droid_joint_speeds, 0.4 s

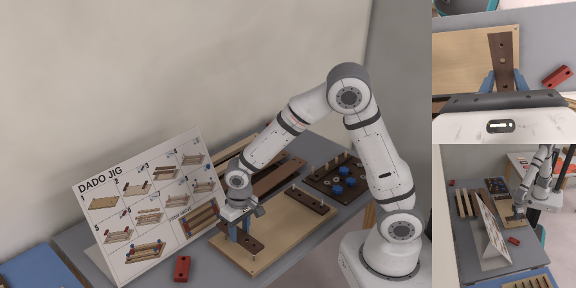R joints 21 20 123 0 38 37, 458 -152 932, 0 0 -100, 85 53 0, 41. Torso joints 492. Base. Camera 665 849 1922, -12 -83 -55, -98 17 -4

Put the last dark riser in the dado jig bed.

[0.00, 0.05, 0.01, 0.00, -0.06, 0.00, 0.71, 0.000, 0.000, 0.000, 0.000]
